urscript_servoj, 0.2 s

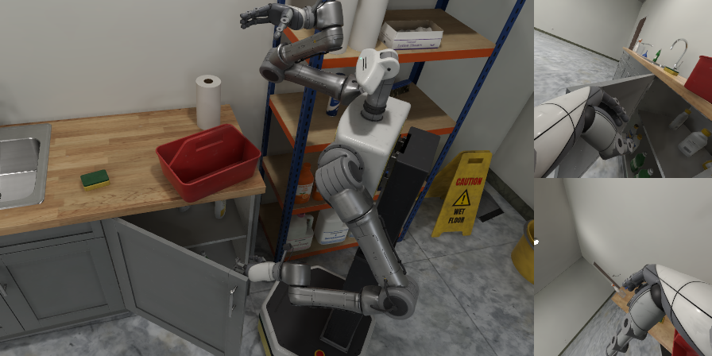R joints 87 16 -12 142 42 -115 134, 426 48 1069, 19 97 -17, 98 -18 6, 104, tips 9 -10 133, 25 112 135, 7 113 135, -11 113 131. L joints -50 17 -4 113 -122 -2 -153, 294 283 304, 68 -49 -54, -58 -81 0, 32, tips 15 -26 134, 25 -74 135, 7 -75 135, -11 -75 131. Torso joints 823. Camera -77 1084 1541, 28 -68 -68, -89 -46 9
servoj([1.5128, 0.2833, -0.2011, 2.4711, 0.7360, -2.0018, 2.3362]) # right
rq_move(0) # right
set_thumb([0.009, -0.010, 0.133]) # right
set_index([0.025, 0.112, 0.135]) # right
set_middle([0.007, 0.113, 0.135]) # right
set_ring([-0.011, 0.113, 0.131]) # right
servoj([-0.8710, 0.3004, -0.0726, 1.9661, -2.1296, -0.0410, -2.6670]) # left
rq_move(176) # left
set_thumb([0.015, -0.026, 0.134]) # left
set_index([0.025, -0.074, 0.135]) # left
set_middle([0.007, -0.075, 0.135]) # left
set_ring([-0.011, -0.075, 0.131]) # left
set_torso([0.823])

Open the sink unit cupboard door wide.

servoj([-0.8460, 0.3513, -0.0087, 1.9386, -2.0836, -0.0162, -2.6280]) # left
set_middle([0.007, -0.076, 0.135]) # left
